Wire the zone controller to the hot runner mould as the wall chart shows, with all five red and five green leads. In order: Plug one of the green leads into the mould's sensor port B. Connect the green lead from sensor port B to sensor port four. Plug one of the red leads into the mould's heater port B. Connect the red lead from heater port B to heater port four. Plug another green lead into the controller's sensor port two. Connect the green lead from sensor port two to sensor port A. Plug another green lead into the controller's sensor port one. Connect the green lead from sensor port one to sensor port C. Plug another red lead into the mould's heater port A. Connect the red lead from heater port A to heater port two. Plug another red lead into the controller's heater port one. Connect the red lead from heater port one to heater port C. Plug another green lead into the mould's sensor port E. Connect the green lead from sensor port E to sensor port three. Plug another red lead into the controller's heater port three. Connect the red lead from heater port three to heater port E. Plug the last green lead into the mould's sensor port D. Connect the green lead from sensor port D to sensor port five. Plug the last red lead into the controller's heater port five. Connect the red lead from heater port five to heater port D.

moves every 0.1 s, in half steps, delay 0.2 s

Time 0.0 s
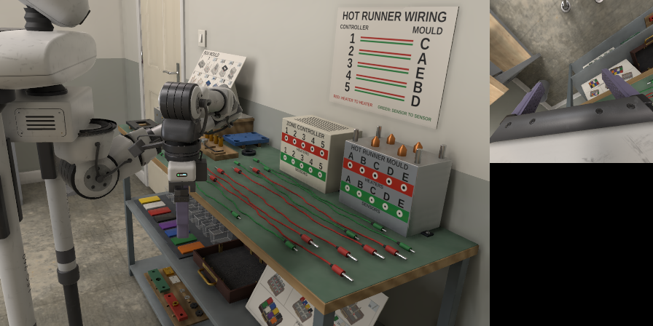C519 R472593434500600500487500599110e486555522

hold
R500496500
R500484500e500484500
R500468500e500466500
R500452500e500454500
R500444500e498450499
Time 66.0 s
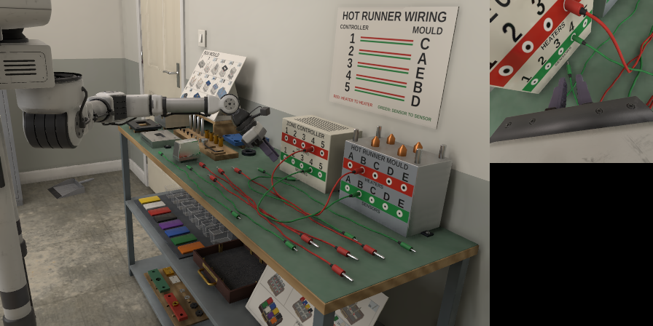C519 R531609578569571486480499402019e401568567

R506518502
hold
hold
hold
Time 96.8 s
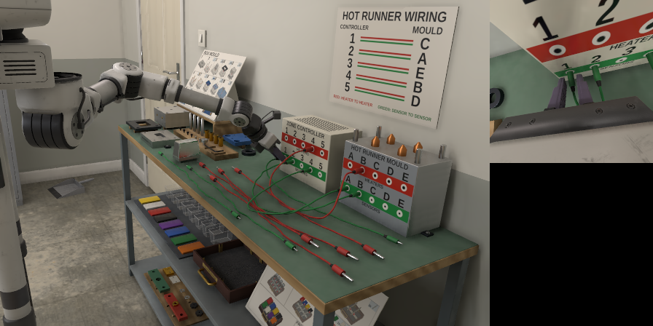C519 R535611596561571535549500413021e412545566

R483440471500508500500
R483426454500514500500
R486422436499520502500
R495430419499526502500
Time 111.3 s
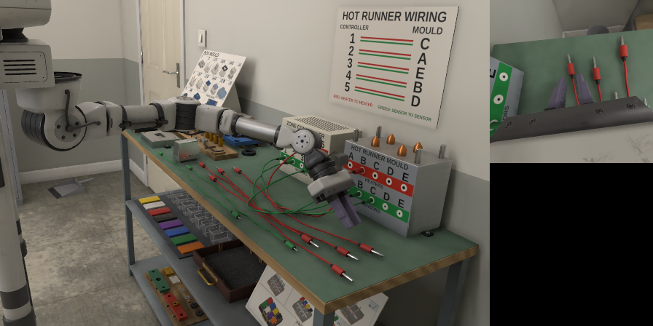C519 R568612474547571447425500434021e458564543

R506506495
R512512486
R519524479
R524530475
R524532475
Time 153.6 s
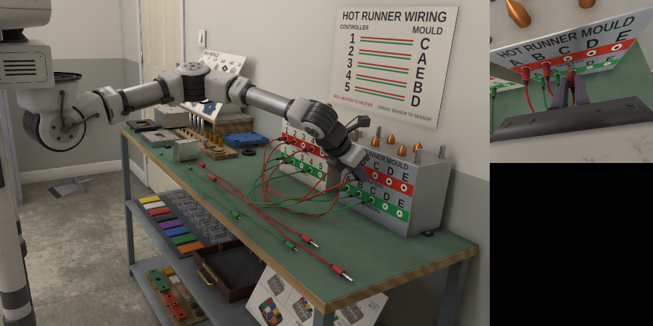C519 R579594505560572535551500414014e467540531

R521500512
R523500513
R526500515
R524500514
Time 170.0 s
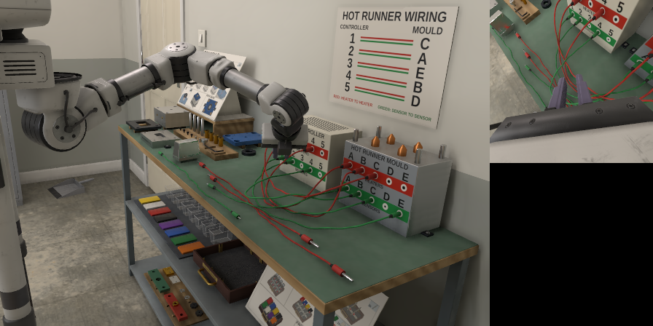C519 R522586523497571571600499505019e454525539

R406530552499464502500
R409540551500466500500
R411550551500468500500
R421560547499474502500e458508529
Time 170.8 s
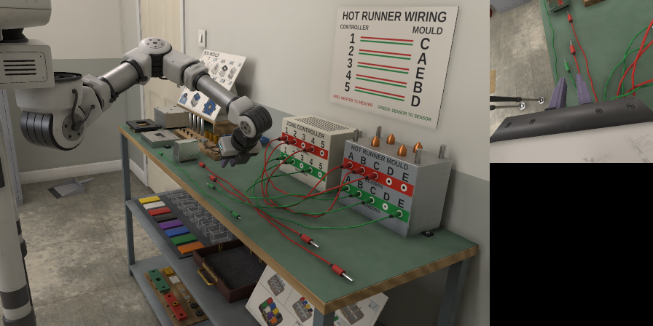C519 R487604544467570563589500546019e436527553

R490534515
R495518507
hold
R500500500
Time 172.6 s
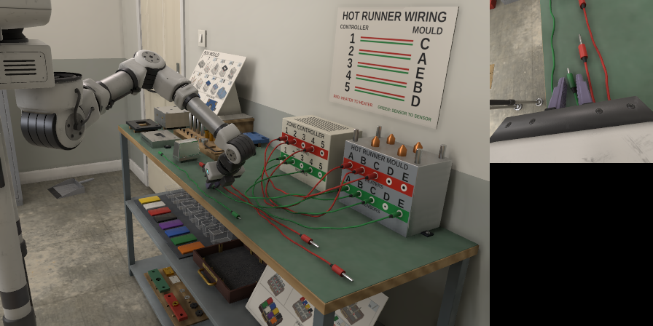C519 R477624557464571561586500551019e430536559

R500502500500500500481
hold
hold
hold
hold
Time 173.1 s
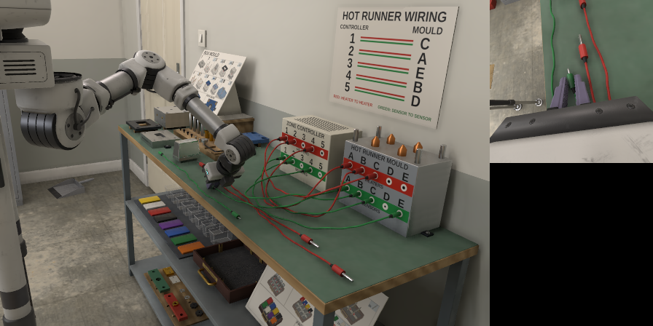C519 R478624557464571561586500551011e430536559

hold
R500492500
R500480500
R501458498500504500500
R504442498500510500500
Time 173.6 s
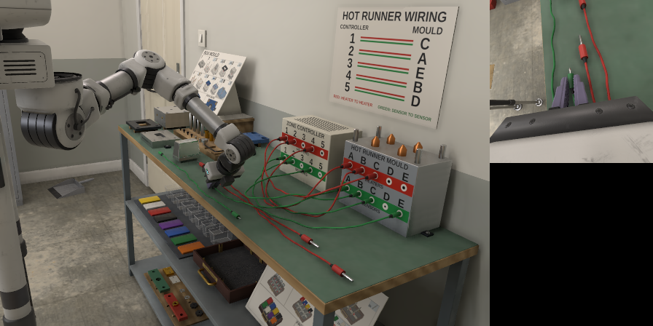C519 R478622557464571561586500551011e430535559

R509422497500518500500
R516410499500526500500
R524410500502532501500e466446489
R530418502501536503500e464474499
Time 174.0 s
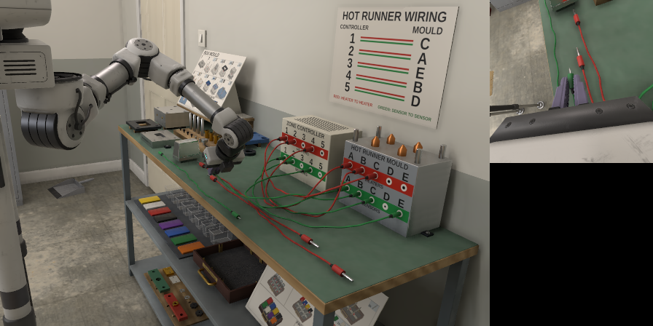C519 R479607557472571565592499540011e425524557

R538434505499538502500e466484503
R543446508500540500500e471496507
R549458510500540500500e478510511
R551470511500540500500e480514511
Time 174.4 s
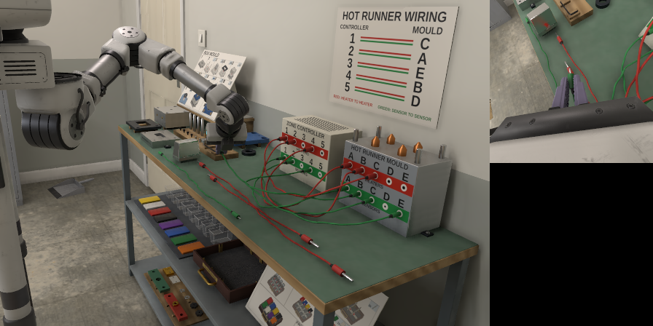C519 R487593557490571570599500514011e418520557

R554480513500540500500e481526516
R554484513501540498500e485530514
R556492514501540498500e484532516
R557496515500540500500e485542519
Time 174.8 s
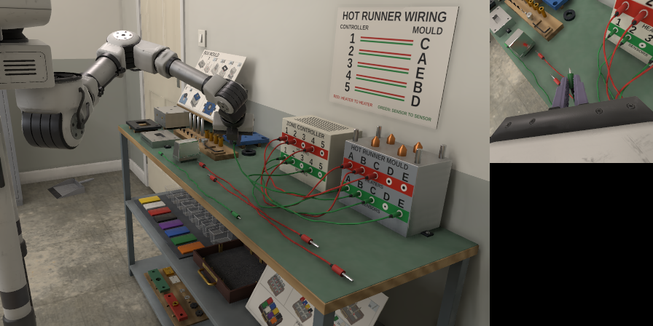C519 R498587560510571570599500485011e414525560

R559502514500540500500e486540517
R559506514500540500500
R559508514500540500500
R557512515498540499500
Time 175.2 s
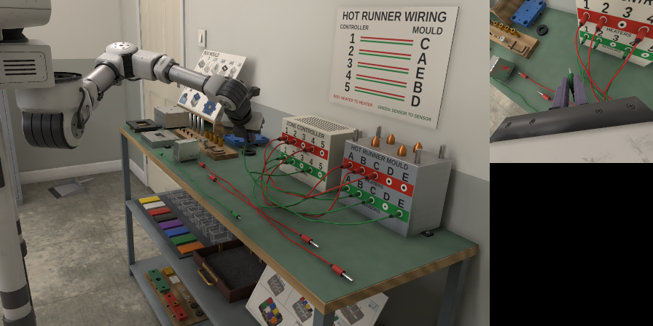C519 R510587562529571564591501458011e412531563

R557518515498540499500
R559522514500540500500
R560528515500540500500
R562536516498540499500
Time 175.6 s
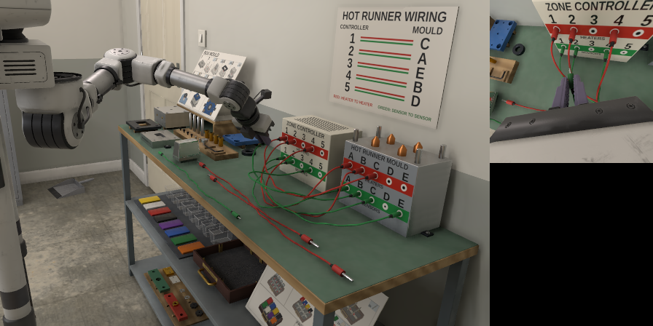C519 R522590566546571554575501434011e410536564

R565550518498538499500
R567562519500536500500
R558566518500528500500
R545564516500518500500
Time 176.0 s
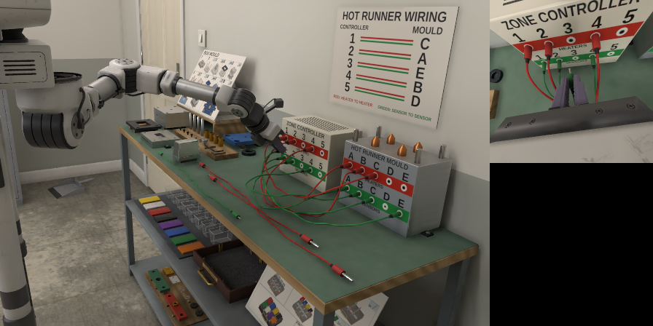C519 R536600569559571539555501416011e413545565

R528550512
R517536507e514514497
R508518503498502499500
hold
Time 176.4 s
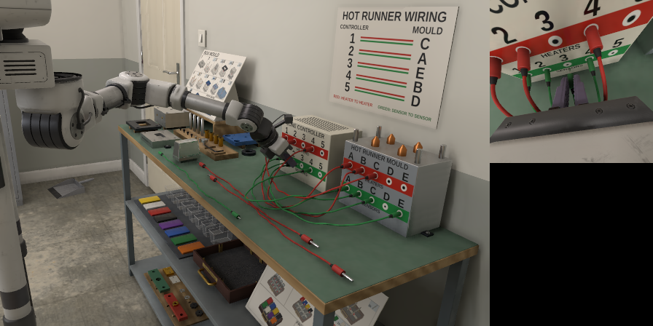C519 R543610572562571534548500412011e418551565

R500500500500500500500
R498500499
hold
hold
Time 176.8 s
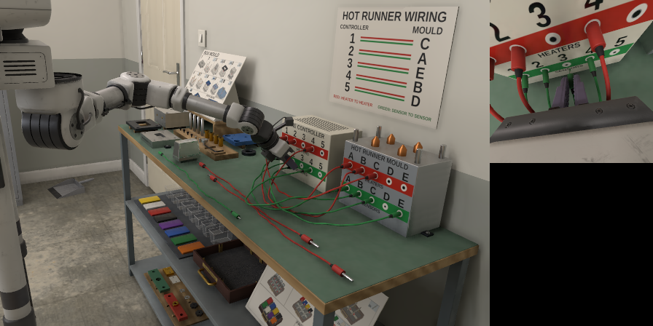C519 R543611572562571534548500412011e418551565

hold
R504500505498496503500
R506498509495494507500
R508498510
R507500507
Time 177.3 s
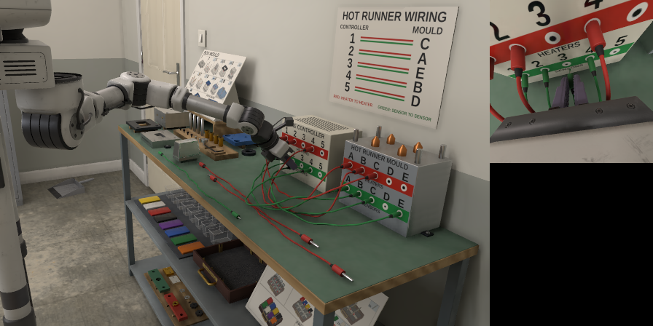C519 R543611573560572534549500413011e420551565

R508500506
R508500506
R507500505
hold
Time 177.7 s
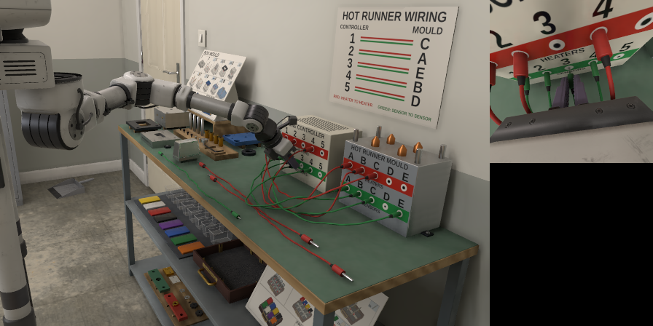C519 R545611574559573534550500413011e422551564

hold
hold
R504500501
R508500503
R513500506
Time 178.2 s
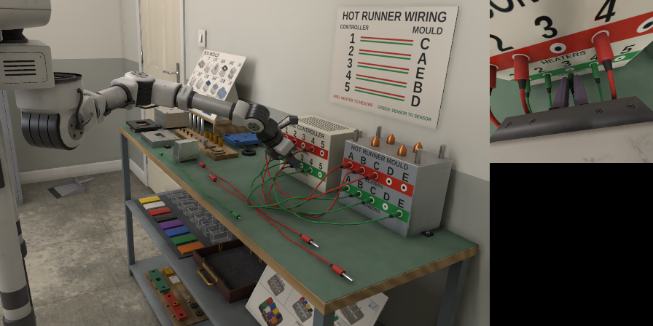C519 R545611575559573534550500413011e422551564

R518500510
R518500510
R519500511
R519500511
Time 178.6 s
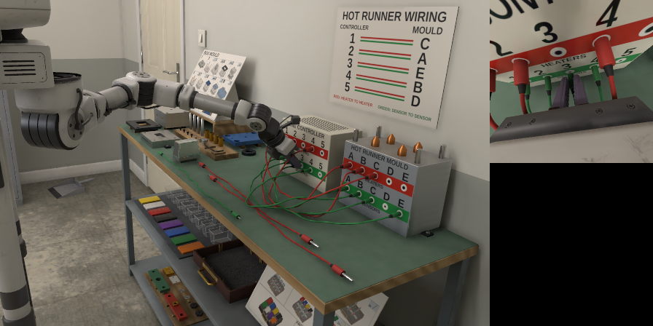C519 R546611575558574534550500414011e424551563

hold
R508498506
R497498498
hold
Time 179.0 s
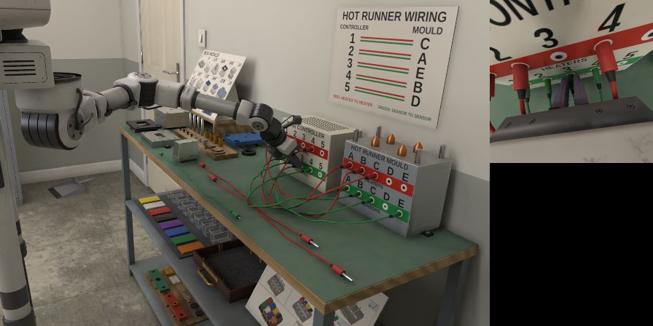C519 R548611576558574534550500413011e424551563

hold
R495498497
hold
hold
R495498497499500502510
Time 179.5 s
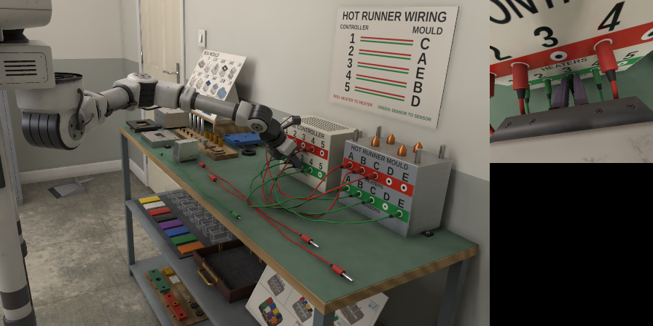C519 R548611576559573534550500413011e424552564

hold
hold
hold
hold
hold
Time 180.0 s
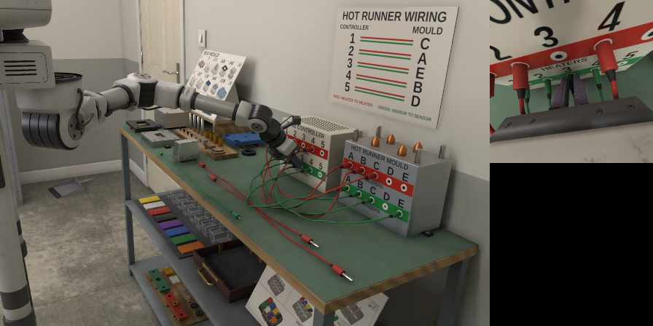C519 R548611576559573534550500413015e424552564

R500500500
hold
hold
R496490499
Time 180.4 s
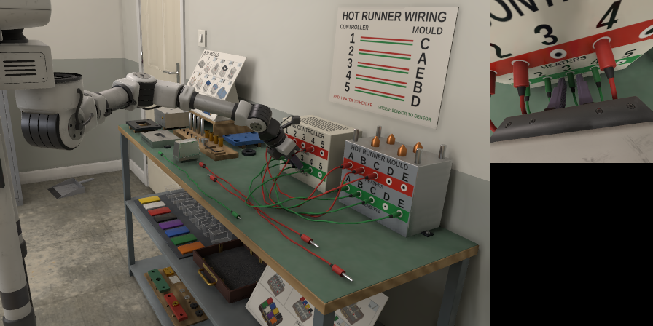C519 R547611575559573534550500413021e423551564

R491476496500498500500
R480456494500494500500
R471438489500488500500
R455426491501478498500
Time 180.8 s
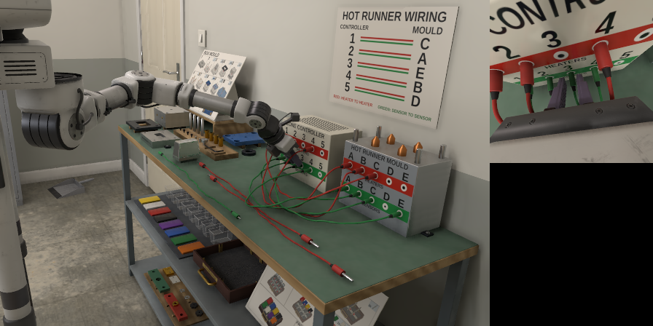C519 R545606575558573535551500414021e422548564

R444424493501470498500e471440497
R441434501500466500500
R442448506500462500500
R445466513501462498500
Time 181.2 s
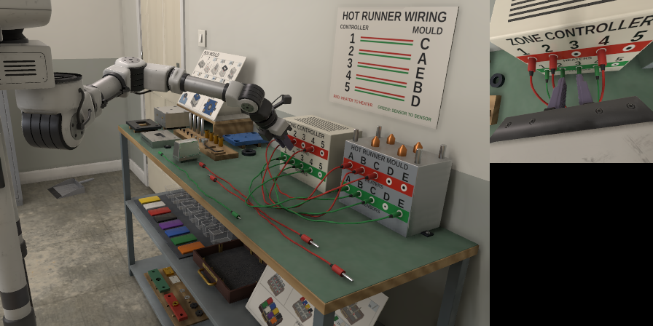C519 R534591573551573546567500425021e416538564

R447478517501460498500
R448486520500460500500
R449490518502460501500
R448496520502462501500
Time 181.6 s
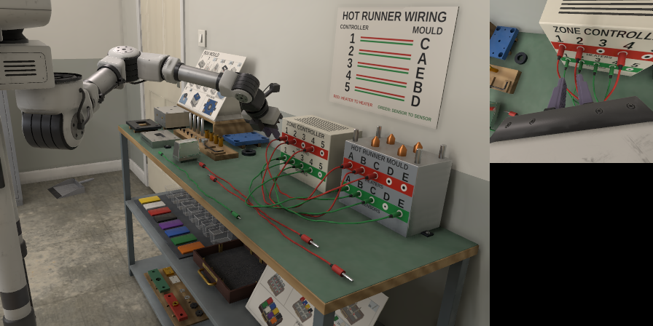C519 R523586577537572558585499447021e413532563

R449498518500462500500
R445502520500462500500
R443504519502460501500
R440506517502460501500
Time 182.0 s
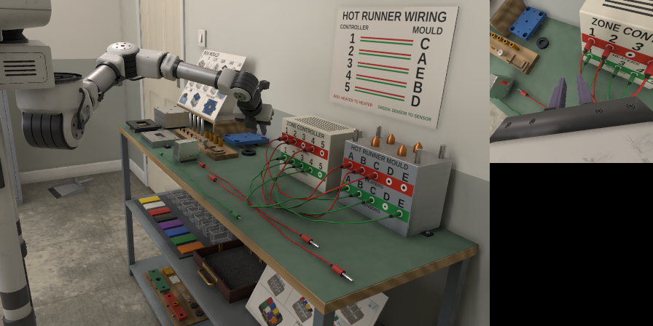C519 R512585581520572566596500471021e413530562

R440506517502462501500
R437508517502462501500
R434512518500460500500
R431518518501460498500
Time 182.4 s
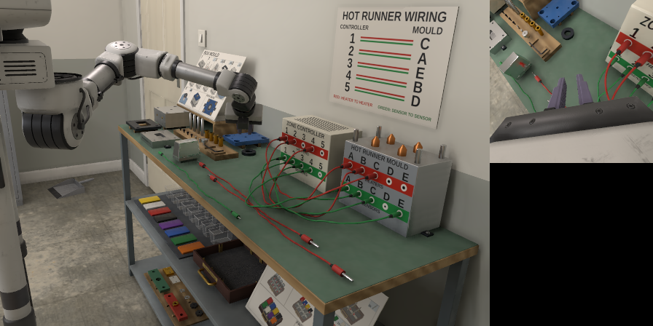C519 R499587584501571570600500499021e412530562

R432524521502462501500
R432534521502462501500
R430546524502462501500
R433562527500466500500
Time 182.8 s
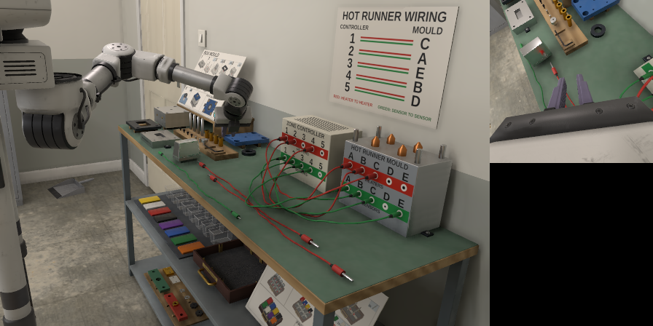C519 R485592589481571568596500527021e409532563

R441574529500472500500
R455576527500478500500e497530508
R470568523502486501500e507504500
R484550516502494501500e511496498
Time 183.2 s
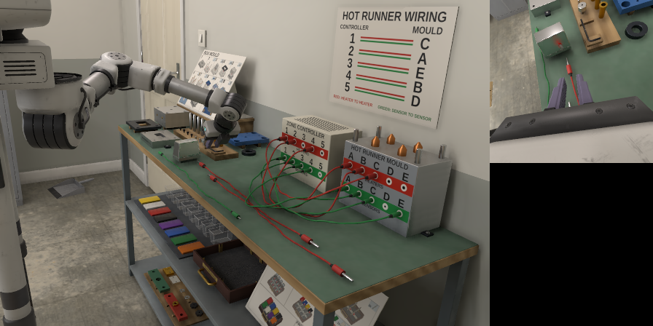C519 R473606594467571562589500546021e405539566

R490534510500498500500e504506501
R495518507
hold
hold
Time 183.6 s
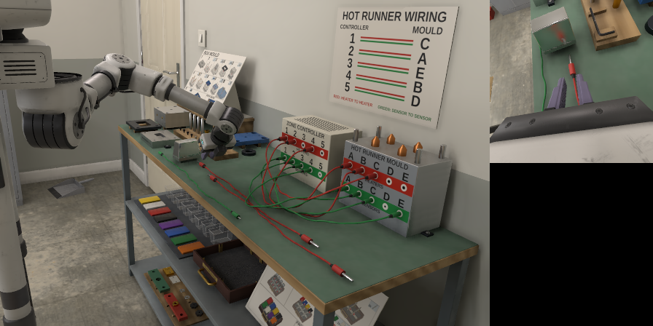C519 R471614597465571562587500549021e407540566

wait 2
R497506508500498500500
R493512514
R487520525
R484526530
